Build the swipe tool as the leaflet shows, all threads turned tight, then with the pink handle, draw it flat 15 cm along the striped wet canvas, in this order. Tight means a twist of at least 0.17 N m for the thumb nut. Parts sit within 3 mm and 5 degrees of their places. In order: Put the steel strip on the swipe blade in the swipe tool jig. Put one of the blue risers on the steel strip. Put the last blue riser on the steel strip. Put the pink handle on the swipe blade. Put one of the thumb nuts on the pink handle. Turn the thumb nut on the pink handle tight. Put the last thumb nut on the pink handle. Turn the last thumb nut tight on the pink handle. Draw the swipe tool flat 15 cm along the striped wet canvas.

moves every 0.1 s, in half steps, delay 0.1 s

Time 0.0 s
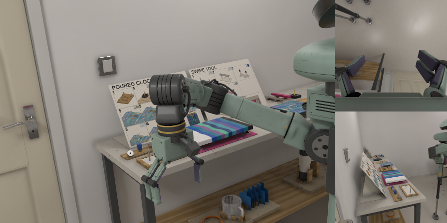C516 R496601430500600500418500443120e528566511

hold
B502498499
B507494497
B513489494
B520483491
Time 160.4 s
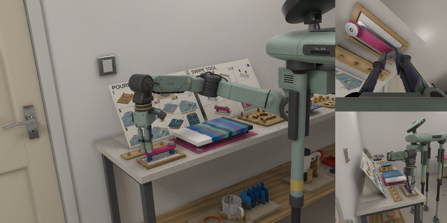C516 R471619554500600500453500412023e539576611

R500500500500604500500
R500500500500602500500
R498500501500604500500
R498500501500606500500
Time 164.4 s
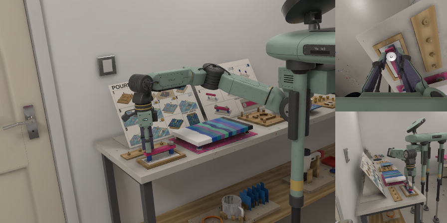C516 R471619554500600500489500599023e541567610

hold
hold
R500500500500500500513
hold
hold
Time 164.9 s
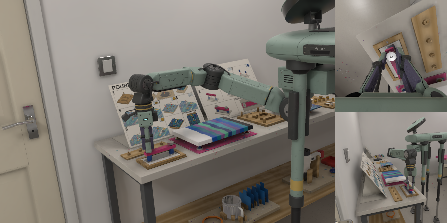C516 R471619554500600500488500599024e541567610

hold
hold
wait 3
R500494500
R501488502500498500500
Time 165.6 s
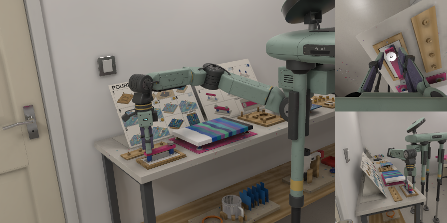C516 R471619554500600500488500599036e541567610

R505480502499496503500
R508478505496492506500
R512476508495488510500
R514476509494484513500e520500541
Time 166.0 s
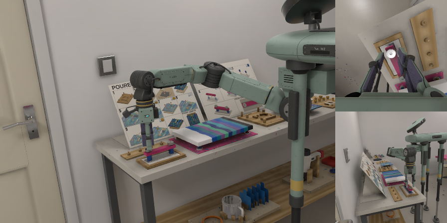C516 R472616555498600499485501599036e543565612

R517478511493478516500e523516553
R520484512492474518500e528518560
R520492514491472521500
R520498514491472521500
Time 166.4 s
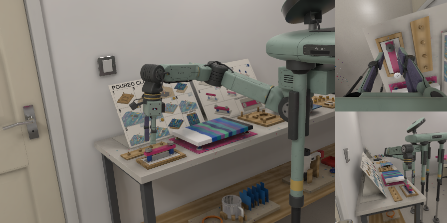C516 R475611557487599493470503595036e548567623

R517506511494476517500
R514508508496480517500
R511510506496486512500
R511510506497490508500
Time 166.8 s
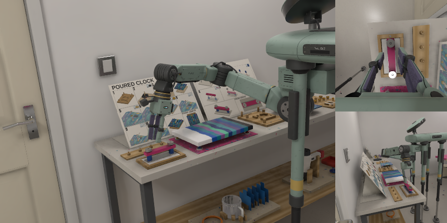C516 R479612560474595485452501588036e555570634

R506510504498494505500
R503508501
hold
hold
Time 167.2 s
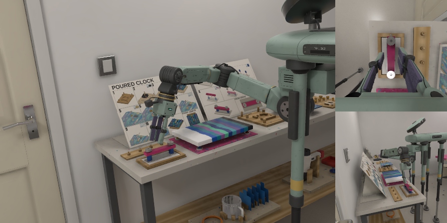C516 R481613560471594482448500586036e558572638

hold
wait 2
R500508500
R500518500
R500530500501500502500
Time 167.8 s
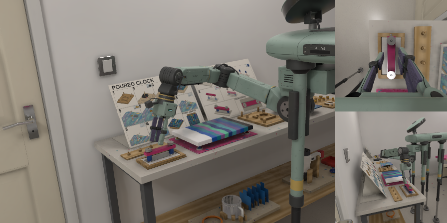C516 R481615560471594482448500586036e558573638

R500536500
R500536500
R500532500
R501520502
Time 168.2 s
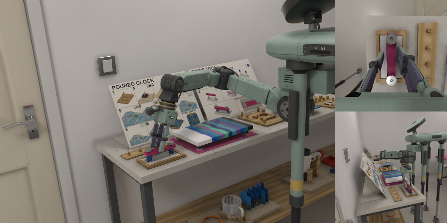C516 R481622560470594482448500586036e557575639

R501510502
R500504500
hold
R500500500502500499464
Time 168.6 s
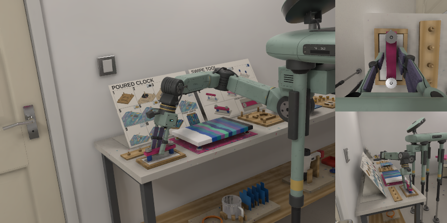C516 R481624560470594482448500586036e557577639

hold
hold
hold
hold
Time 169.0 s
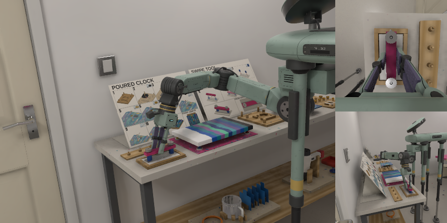C516 R481624560471594483448499586024e557576639

hold
hold
hold
hold
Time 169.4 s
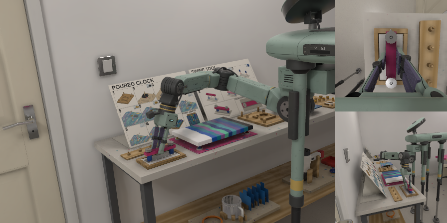C516 R481624560471594483448499586023e557576639

hold
R500498500
R500492500
R500480500
R500466500
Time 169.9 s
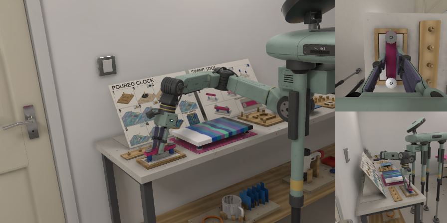C516 R481624560471594483448499586023e557576639

R503456503500502500500
R507448508499506498500
R515444516499512498500
R519446521500518496500
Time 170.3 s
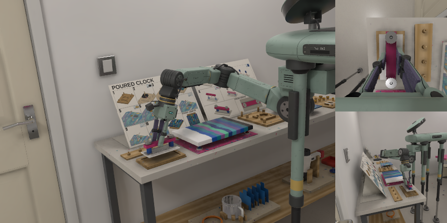C516 R481615561471594483450500587023e558572638

R526452529500524496500
R530458533500530494500e519486510
R534468538502534493500e517504515
R537476539502538493500e520496514
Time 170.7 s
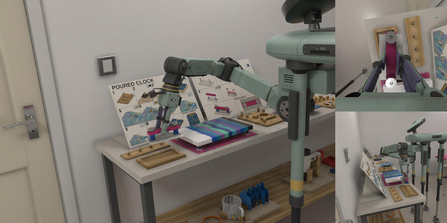C516 R487605567471595488466501594023e563566640

R534482538502538493500e528480513
R533484536502538495500e528476511
R530490533502538495500e515498511
R526492529500538496500e507504508
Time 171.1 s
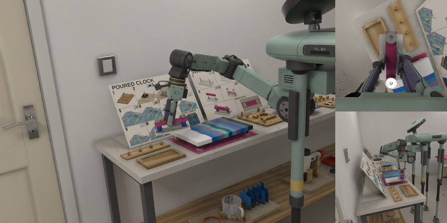C516 R494601575473596497494501600023e568564643

R525496525501538497500e510494505
R524498523504540499500
R521498522504540499500
R521500522502538499500
